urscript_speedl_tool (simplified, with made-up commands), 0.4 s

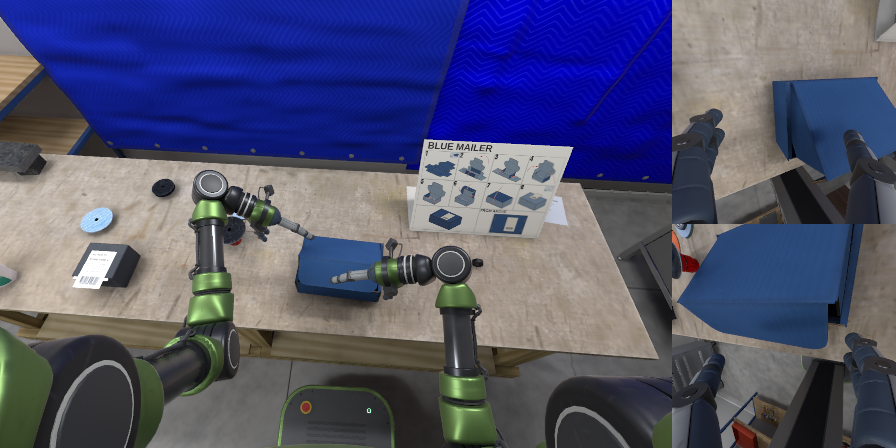R 66 727 283, -45 89 10, 89 45 -3, 126, tips 0 -75 145, 12 74 147, -12 74 147. L -138 734 433, 38 92 3, 90 -37 -25, 126, tips 0 76 145, 12 -74 146, -12 -74 147. Base. Head 3 57. Camera 1792, 0 84 54, 100 0 0

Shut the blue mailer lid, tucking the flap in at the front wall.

right: speedl(in_tool([-0.030, -0.039, 0.083, -0.64, 0.06, 0.06]), a=5)
right: rq_move(0)
right: set_thumb([0.000, 0.000, 0.000])
right: set_index([0.000, 0.000, 0.000])
right: set_middle([0.000, 0.000, 0.000])
left: speedl(in_tool([0.108, 0.122, 0.134, -0.39, 0.02, 0.44]), a=5)
left: rq_move(0)
left: set_thumb([0.000, 0.000, 0.000])
left: set_index([0.000, 0.000, 0.000])
left: set_middle([0.000, 0.000, 0.000])
set_base([0.000, 0.000, 0.000])
set_head([0.00, 0.00])
